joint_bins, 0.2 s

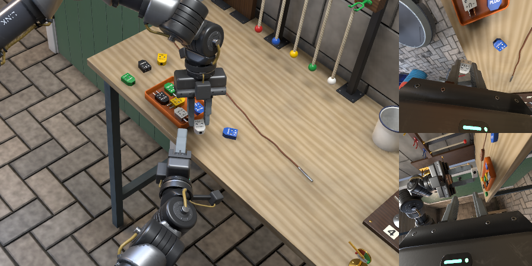R joints 70 -12 -78 55 -13 22 -27, 571 323 119, 1 100 0, 0 0 -100, 34. L joints -53 142 33 76 -50 45 53, 606 410 98, 5 -27 -96, 98 21 -1, 24. Torso joints 574. Camera 580 -579 1163, 2 66 -75, 100 5 7

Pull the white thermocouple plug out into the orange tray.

128 130 128 131 128 127 128 84 111 131 136 115 133 120 151 1 128
